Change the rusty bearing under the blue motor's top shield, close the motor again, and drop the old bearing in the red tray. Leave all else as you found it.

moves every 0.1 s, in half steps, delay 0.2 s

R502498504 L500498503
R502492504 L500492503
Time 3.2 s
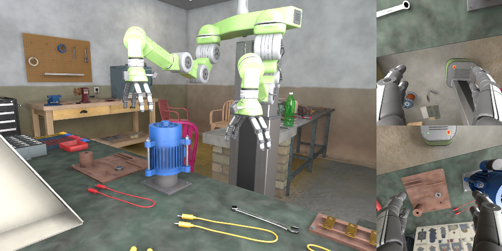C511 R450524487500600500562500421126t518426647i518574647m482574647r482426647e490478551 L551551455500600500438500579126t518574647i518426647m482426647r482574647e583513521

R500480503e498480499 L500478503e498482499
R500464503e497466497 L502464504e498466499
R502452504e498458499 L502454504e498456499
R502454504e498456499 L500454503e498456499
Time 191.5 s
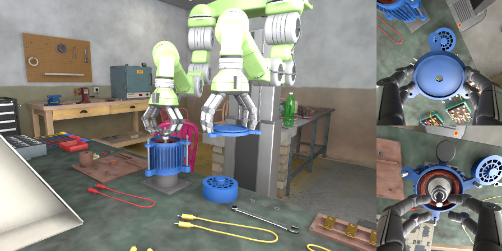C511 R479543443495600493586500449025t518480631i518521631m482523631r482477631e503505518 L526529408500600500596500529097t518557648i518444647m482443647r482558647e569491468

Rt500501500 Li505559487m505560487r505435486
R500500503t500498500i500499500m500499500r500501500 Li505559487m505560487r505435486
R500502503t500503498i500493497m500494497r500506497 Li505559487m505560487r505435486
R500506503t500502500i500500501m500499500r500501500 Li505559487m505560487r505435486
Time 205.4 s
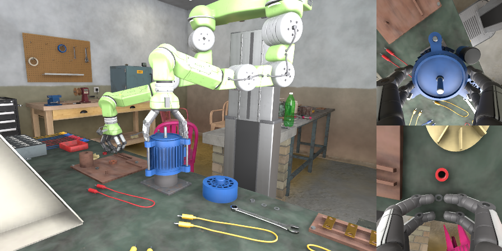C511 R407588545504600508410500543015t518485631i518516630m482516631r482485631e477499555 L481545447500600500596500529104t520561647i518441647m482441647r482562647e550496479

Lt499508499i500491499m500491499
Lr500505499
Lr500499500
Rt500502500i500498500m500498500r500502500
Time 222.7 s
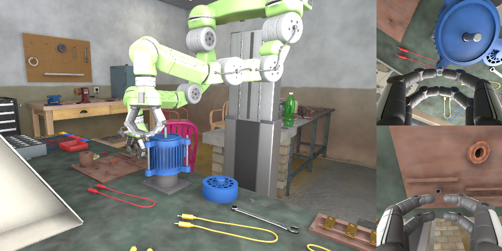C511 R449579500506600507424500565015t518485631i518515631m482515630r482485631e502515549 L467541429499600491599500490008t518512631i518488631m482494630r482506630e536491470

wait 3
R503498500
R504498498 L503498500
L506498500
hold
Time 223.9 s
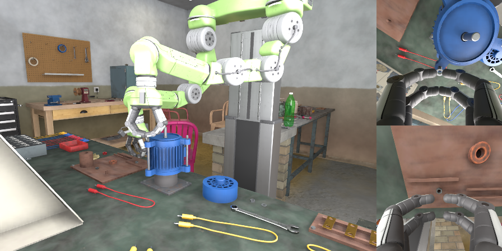C511 R449579500506600507424500565015t518485631i518515631m482515630r482485631e502515549 L468542428499600491599500490008t518512631i518488631m482494630r482506630e536491470

R498512499499502502500 L504504501
R500518497 L503502500
R501518498500502500500
R503516500 L502500501
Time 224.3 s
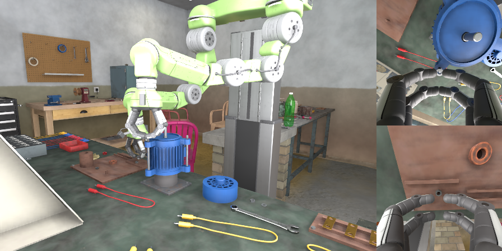C511 R448581500505600507425500566015t518485631i518515631m482515630r482485631e501515549 L468543428499600491599500490008t518512631i518488631m482494630r482506630e537492470

R502510501 L502502501
R502506501
L503502500
L503502500
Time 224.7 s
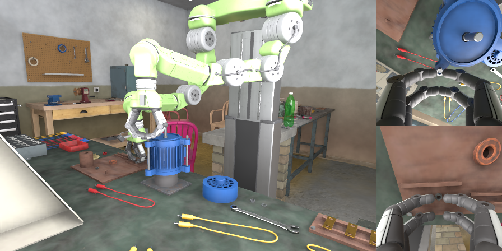C511 R448585500506600507425500566015t518485631i518515631m482515630r482485631e501516548 L468543428499600491599500490008t518512631i518488630m482494630r482506630e536492470

hold
hold
L503502500
L503506500
L503510500
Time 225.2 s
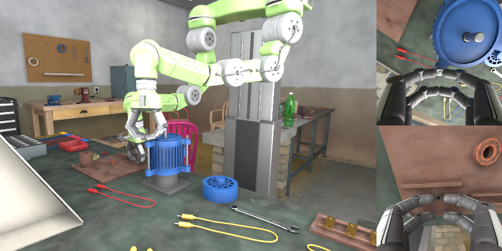C511 R448585500506600507425500566015t518485631i518515631m482515630r482485631e501516549 L468544428499600491599500490008t518512631i518488630m482494630r482506630e537492470

L503510500
L503508500
hold
hold
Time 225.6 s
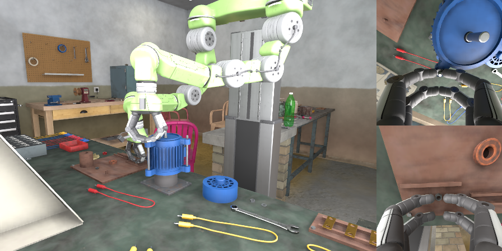C511 R448585500506600507425500566015t518485631i518515631m482515630r482485631e501516549 L468546428499600491599500490008t518512631i518488630m482494630r482506630e537493470

Rt500505500i500495500m500495500r500505500 Lt500498499i500503499m500502499r500498499
Lt500500501i500501500m500501500r500499500
Ri500495500m500495500r500505500 Lt500501500i500499500m500499500r500501500
Rt500504500i500494500m500495500r500505500 Lt500502500i500498500m500498500r500502500
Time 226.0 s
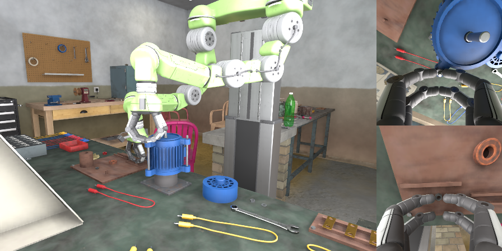C511 R448585500506600507425500566010t518487631i518513631m482513631r482486631e501516548 L468546428499600491599500490008t518512631i518488631m482494630r482506630e537493470

Rt500499500i500499499m500495500r500505500 Lt500503500i500497500m500497500r500503500
Rm500495500r500505500 Lt500504501i500496500m500497500r500503500
Rt500501498i500497498m500499499r500501499 Lt500506501i500494500m500496500r500504500
Rt500504498i500495498m500497498r500503498 Lt500506501i500494500
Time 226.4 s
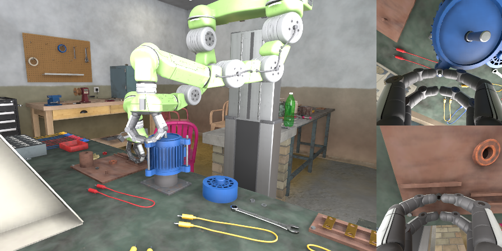C511 R448585500505600507425500566007t518488631i518511632m482507631r482492631e501516548 L468546428499600491599500490011t518514630i518487630m482491630r482509630e537493470

Rt500505498i500493497m500496497r500504497 Lt500506501i500498500
Ri500492497m500495497r500505497 Li500501500
Rt500505497i500492496 Li500503500
hold
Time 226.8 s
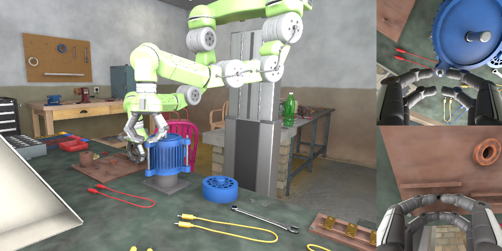C511 R448585500505600507425500566007t518488631i518511631m482506630r482493630e501516549 L468546428499600491599500490021t518519630i518482630m482488630r482512630e537493470

Lt500501502
R502498501 L502496501
R502496501 L502492501
R503488500 L503480500t500500501
R503476500 L504464501t500498500m500497500r500503500
R502456501 L508442499500496500500t500496499
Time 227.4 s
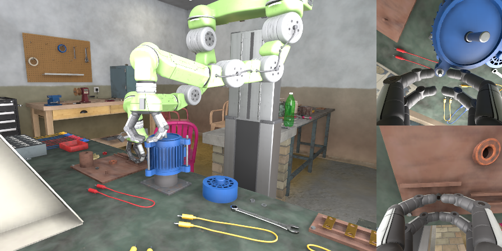C511 R448585500506600507425500566007t518488631i518511631m482506630r482494630e501516549 L468545428499600491599500490020t518520632i518485630m482488630r482512630e537493470

R502436501 L518430497500492500500t500496499m500497500
R501416498500496500500 L552448489500484500500r500502500
R502402494500492500500 L587476483501474498500
R505396488501490498500 L605492477501472498500
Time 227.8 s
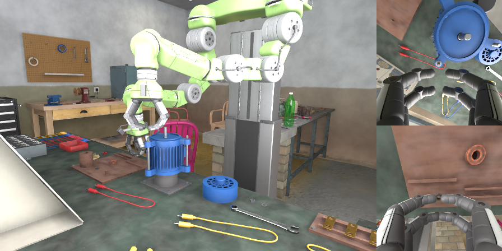C511 R448576500505600507425500566007t518488631i518511631m482506630r482494630e501513549 L469534428499600491600500493016t518517631i518485630m482485630r482515630e537488470

R507394480501488498500 L609498475500472500500
R508396467501486498500 L609500475501472498500
R511404457500484500500 L606502476501472498500
R519416442500484500500e490464481 L606504476501472498500e559516509
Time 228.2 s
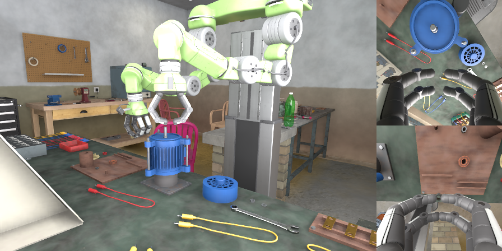C511 R449554497505600507420500560007t518488631i518511631m482506630r482494630e500503547 L490531423500600491599501512015t518516631i518485630m482485630r482516630e551490471

R525430429501486498500 L606504476501470498500
R531450416501486498500e485444442 L605508477500470497500e529506504
R536468407500486500500e490456438 L605514477500468497500
R540484402499488502500e493478435 L606524478500466500500
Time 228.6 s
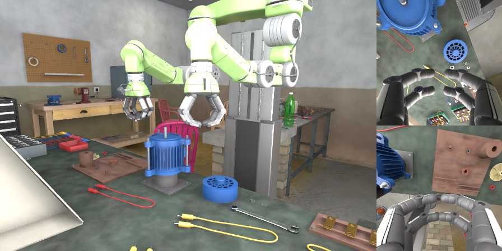C511 R452536485504600507414500551006t518488631i518511631m482506630r482494630e496493538 L512531418502600492594501533015t518516631i518485630m482485630r482516630e564493473

R540496402500488500500e494480431 L604532481500466500500e544528514
R541498401498488499500e495470429 L597540483500464497500e536530513
R540500402497490500500 L591550487500464497500
R538504401496490502500 L581564489501462498500
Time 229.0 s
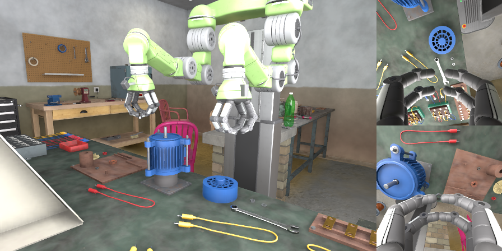C511 R460531464504600509409499542006t518488631i518511631m482506630r482494630e495484524 L534536413504600493584501555015t518516631i518485630m482485630r482516630e575498477

R536510407497490500500 L570576492500462500500
R525532434497492500500 L555586495498464499500
R515550465496494499500 L543594500498466499500
R505544488 L527596505498470499500
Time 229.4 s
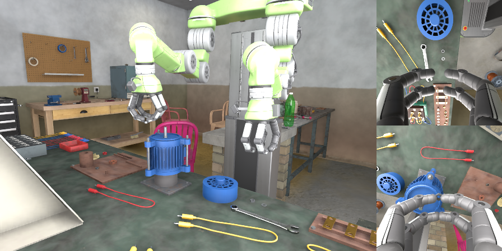C511 R468532442503599510406499534006t518488631i518511631m482506630r482494630e495480508 L552550410506600495565500576015t518516631i518485630m482485630r482516630e582505481

R499522502 L515594507498474499500
R498510506 L505584507
R499504504499500502500 L502570504
L499544502499500502500
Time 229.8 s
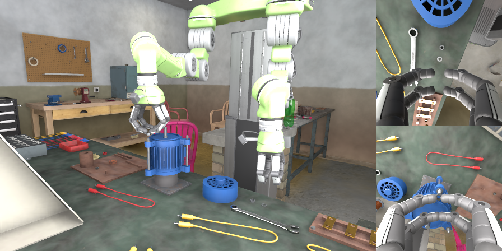C511 R470540437503600509405500532006t518488631i518511631m482506630r482494630e495484504 L559571410508600497545499589015t518516631i518485630m482485630r482516630e584513483

L499522502
hold
L500500503498500499500
hold
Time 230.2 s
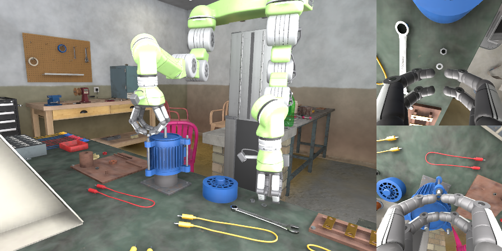C511 R470540437503600508405500532006t518488631i518511631m482506630r482494630e495484505 L559582410508600497544500590015t518516631i518485630m482485630r482516630e584516483

hold
hold
L500498503
hold
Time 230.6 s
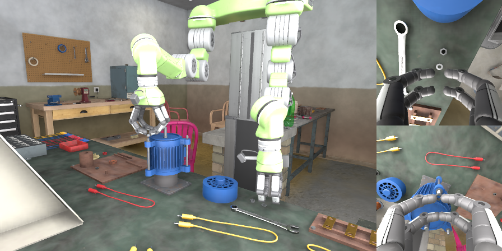C511 R470541437503600508405500532006t518488631i518511631m482506630r482494630e495484505 L559582410508600496544500590015t518516631i518485630m482485630r482516630e584516483

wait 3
R498498506 L499498504
hold
L497498503
hold
hold
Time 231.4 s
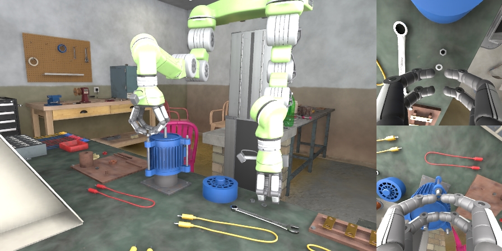C511 R470540437503600508405500532006t518488631i518511631m482506630r482494630e495484505 L559582410508600496544500590015t518516631i518485630m482485630r482516630e585516484

R502502504 L500500503
R502506504 L500504503
L500510503
R500502503 L499516502
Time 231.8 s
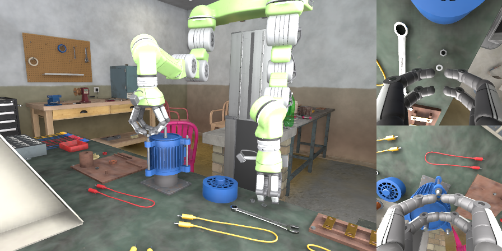C511 R470541438503600508405500532006t518488631i518511631m482506630r482494630e495485505 L559583410508600496544500590015t518516631i518485630m482485630r482516630e584516484

L499518502
R500502503 L500518503
L500510503
L500504503
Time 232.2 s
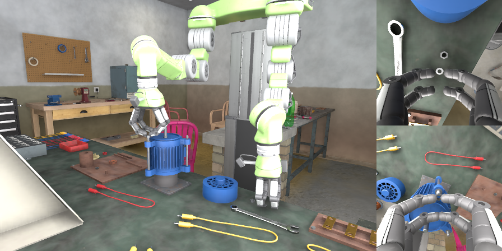C511 R470542437503600508405500532006t518488631i518511631m482506630r482494630e495485505 L559586410508600497544500590015t518516631i518485630m482485630r482516630e584517483

R500504503
hold
R499506504
L499500502
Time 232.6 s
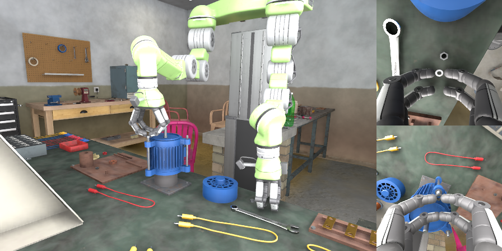C511 R470542437502600508405500532007t518489631i518511631m482506630r482494630e495485505 L559587410508600496544500590015t518516631i518485630m482485630r482516630e584517483

R500510503
R500512503
R502512504
hold
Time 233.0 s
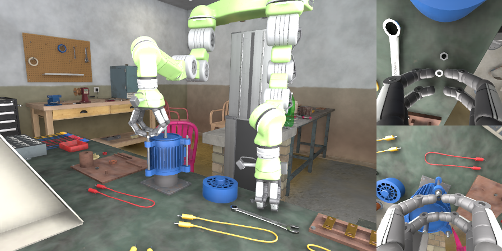C511 R470543437502600508405500532007t518489630i518511631m482506630r482494630e495486505 L559588410508600496544500590015t518516631i518485630m482485630r482516630e584517483

hold
R502502504500520500500t500506497i500491496m500494497r500506497
R506502502500544500500t500509495i500487493m500491494r500509494
R508502499500574500500i500486493m500490494r500510494
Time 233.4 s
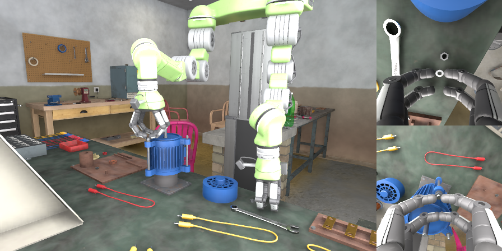C511 R470544437503600508406500533007t518488630i518511631m482506630r482494630e495486505 L559588410508600496544500590015t518516631i518485630m482485630r482516630e584517483

R510502495501600498500t500510495
R509502492501612498500
R506502490500614500500
R504502490500616500500
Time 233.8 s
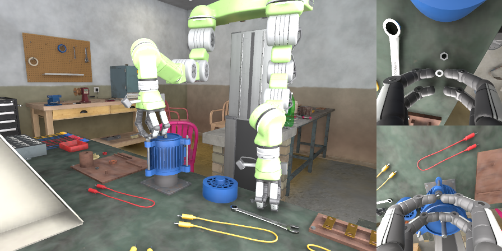C511 R473543436507600505441500581006t518488631i518511632m482505629r482494629e495489505 L559588410508600496544500590015t518516631i518485630m482485630r482516630e584517483

R499502489500616500500
R496504489500616500500
R492504491498614499500 L500498503
R490504494498614499500
